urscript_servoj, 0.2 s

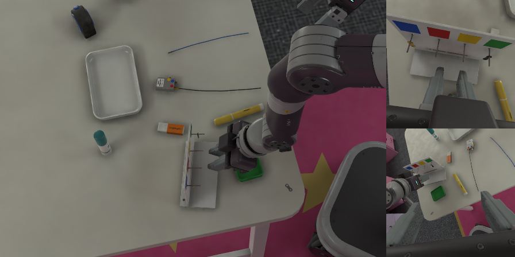R joints -25 7 39 118 -37 -29 -135, 397 43 289, 43 53 -73, 42 -83 -35, 94. L joints 17 42 49 88 6 -33 0, 471 323 89, 52 21 -83, 38 -93 0, 24. Torso joints 858. Camera 218 765 1400, 23 -34 -91, -89 -46 -6
servoj([-0.4439, 0.1160, 0.6889, 2.0561, -0.6415, -0.5074, -2.3551]) # right
rq_move(0) # right
servoj([0.2888, 0.7245, 0.8541, 1.5361, 0.0967, -0.5711, -0.0006]) # left
rq_move(190) # left
set_torso([0.858])

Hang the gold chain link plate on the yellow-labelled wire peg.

servoj([-0.4441, 0.1153, 0.6892, 2.0564, -0.6404, -0.5069, -2.3561]) # right
servoj([0.4052, 0.7217, 0.8585, 1.5364, -0.0188, -0.5730, 0.0011]) # left
